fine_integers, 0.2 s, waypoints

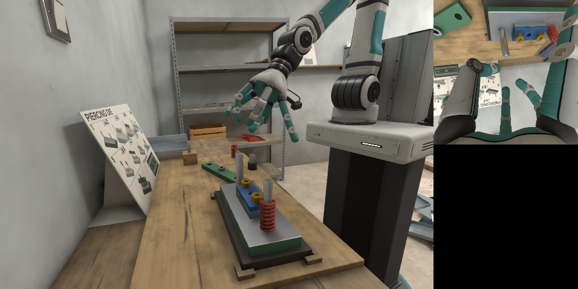R 516 26 1030, 62 4 -78, 70 41 58, 42, tips 0 -29 146, 113 -37 129, 17 23 147, -17 23 146, -113 -36 129. Base. Camera 795 458 1112, -38 -89 -26, -91 41 -6
51589,2583,102995,13694,21520,5264,4162,0,-2888,14633,11304,-3684,12896,1701,2304,14654,-1701,2336,14631,-11270,-3629,12892,0,0,0

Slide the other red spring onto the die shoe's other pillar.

49341,-3409,102848,14333,22483,3284,4188,0,-2893,14632,11299,-3687,12910,1650,2334,14611,-1748,2364,14620,-11224,-3631,12944,0,8,-3
